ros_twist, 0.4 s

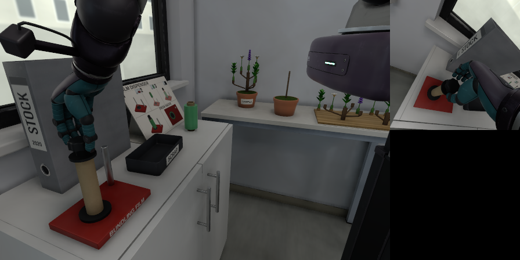R 578 147 182, 2 1 -100, 93 -37 1, 47, tips 15 15 124, 21 78 126, 4 78 125, -13 78 121, -28 80 109. Base. Camera 293 467 344, 19 -91 -36, -98 -19 -1

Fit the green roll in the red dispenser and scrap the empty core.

twist: {linear: {x: -0.002, y: -0.001, z: -0.001}, angular: {x: 0.00, y: -0.01, z: -1.93}}
gripper: {position: 0.047}
thumb: {thumb_x: 0.000, thumb_y: 0.000, thumb_z: 0.000}
index: {index_x: 0.000, index_y: 0.000, index_z: 0.000}
middle: {middle_x: 0.000, middle_y: 0.000, middle_z: 0.000}
ring: {ring_x: 0.000, ring_y: 0.000, ring_z: 0.000}
little: {little_x: 0.000, little_y: 0.000, little_z: 0.000}
cmd_vel: {linear: {x: 0.000, y: 0.000}, angular: {z: 0.000}}
